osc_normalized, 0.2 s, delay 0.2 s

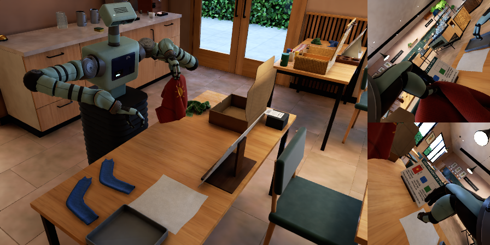R 461 -294 261, 29 17 -94, 82 47 33, 29, tips 13 19 105, 18 60 106, 4 60 105. L 439 41 388, 33 -17 -93, -82 43 -37, 0, tips 14 -28 104, 18 -41 105, 3 -40 105. Base. Camera 1300 -1157 968, -48 72 -50, 82 57 2

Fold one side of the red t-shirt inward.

[0.000, -0.002, -0.001, 0.000, 0.000, 0.000, 0.28, 0.000, 0.000, 0.000, 0.000, 0.000, 0.000, 0.000, 0.000, 0.000, -0.116, -0.057, -0.110, 0.019, 0.063, 0.112, 1.00, 0.000, 0.000, 0.000, 0.000, 0.000, 0.000, 0.000, 0.000, 0.000, 0.000, 0.000, 0.000]
